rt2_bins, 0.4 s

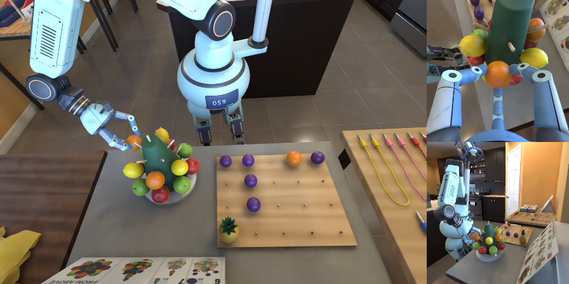R 265 -357 927, 36 56 -75, 56 -77 -31, 44, tips 0 -29 146, 26 15 146, -26 15 146. Base. Camera 721 -166 1426, -60 10 -80, 25 97 -7

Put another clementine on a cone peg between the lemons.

0 131 130 123 128 128 128 204 128 128 128 128 128 128 128 128 128 128 128 128
